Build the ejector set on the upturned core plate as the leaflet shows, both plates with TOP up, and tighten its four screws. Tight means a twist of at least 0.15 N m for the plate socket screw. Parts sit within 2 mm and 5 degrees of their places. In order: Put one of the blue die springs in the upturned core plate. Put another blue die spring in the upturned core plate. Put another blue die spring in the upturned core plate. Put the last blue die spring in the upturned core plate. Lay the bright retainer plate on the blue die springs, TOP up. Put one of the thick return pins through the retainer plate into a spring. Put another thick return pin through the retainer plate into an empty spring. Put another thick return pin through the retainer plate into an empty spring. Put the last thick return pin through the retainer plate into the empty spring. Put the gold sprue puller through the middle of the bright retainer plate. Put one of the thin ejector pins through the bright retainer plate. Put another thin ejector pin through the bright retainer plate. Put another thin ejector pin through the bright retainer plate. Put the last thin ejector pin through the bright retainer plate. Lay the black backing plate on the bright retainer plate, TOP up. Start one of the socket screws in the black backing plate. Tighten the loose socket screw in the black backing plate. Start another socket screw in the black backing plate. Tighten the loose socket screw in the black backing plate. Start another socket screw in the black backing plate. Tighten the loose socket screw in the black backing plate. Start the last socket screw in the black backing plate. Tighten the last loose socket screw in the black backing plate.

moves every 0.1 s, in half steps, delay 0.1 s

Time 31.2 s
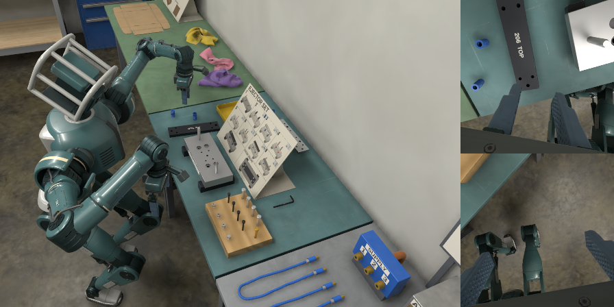C543 R463725434500600500487500401110e413698386 L469732580499600500486500401038e422701634

B506494501
B504496501
hold
hold
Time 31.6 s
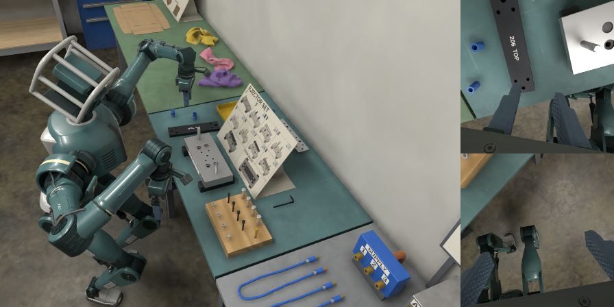C543 R465725432500600500487500401110e415698383 L471732577499600500487500401038e424701631

hold
L503514515500494500500
L505530533500486500500
L507546551500480500500
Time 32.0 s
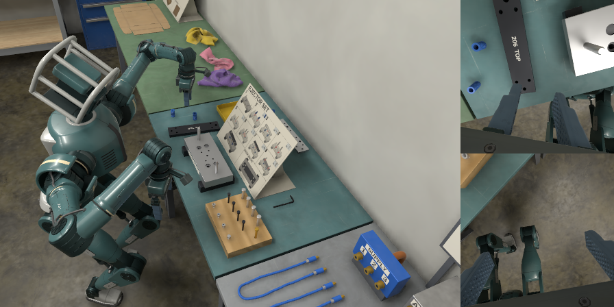C543 R465725432500600500487500401110e415698383 L471734580499600500490500401038e423702632

L506558561500476500500
L508566564500474500500
L509568566500472500500
L507566567500472500500
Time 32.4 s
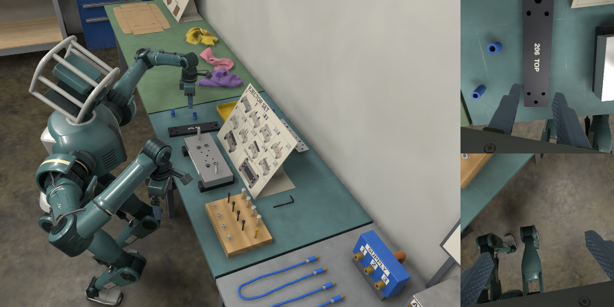C543 R465725432500600500487500401110e415698383 L472747593499600500508500400038e418714636

L506564565502474499500
L508564564502474499500
L510562563500474500500
L508552552500478500500
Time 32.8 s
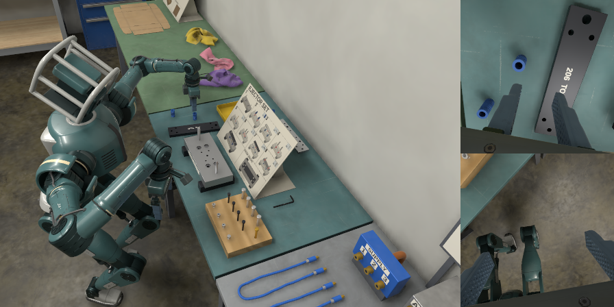C543 R465725432500600500487500401110e415698383 L474761607499600500528500404038e410726638

L503538538502484499500e481510503
L503520519502492499500
L500506504
hold
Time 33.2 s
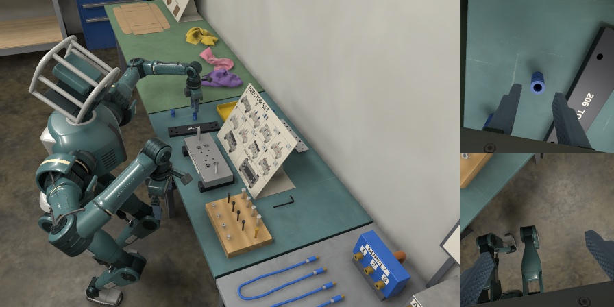C543 R465725432500600500487500401110e415698383 L475768614500600500538500407038e406729639

hold
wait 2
L500514500
L501530502
L499534503
